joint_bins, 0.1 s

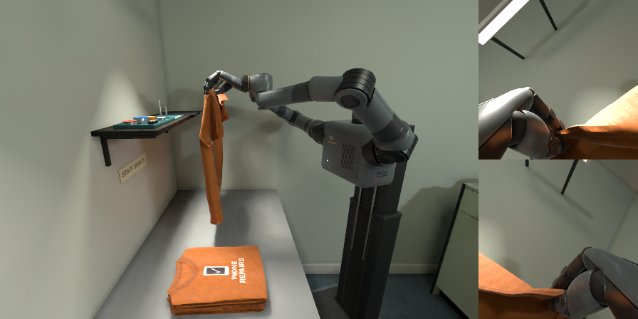R joints -19 95 47 107 47 -38 50, 573 -520 725, 80 -20 -56, 55 -14 83, 0, tips 16 40 124, 24 53 125, 6 51 126, -13 48 121. L joints 129 38 -99 87 33 -52 103, 670 -152 720, 79 -21 -58, -56 14 -82, 0, tips 16 -38 124, 24 -52 125, 6 -53 126, -13 -47 121. Torso joints 760. Base. Camera 808 785 722, -26 -92 -29, -96 27 -2

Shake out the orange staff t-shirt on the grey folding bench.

130 120 147 138 141 109 112 0 128 128 128 128 128 128 128 128 128 128 128 128 136 139 134 144 136 120 123 0 128 128 128 128 128 128 128 128 128 128 128 128 128 128 128 128
